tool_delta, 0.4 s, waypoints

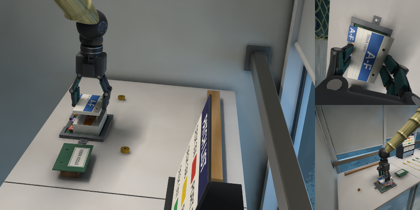R -159 612 1427, 0 100 -1, 99 0 -10, 75. Base. Camera 698, 2 39 92, 100 -6 0

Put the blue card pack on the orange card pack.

R502500506500500500493 B500500500
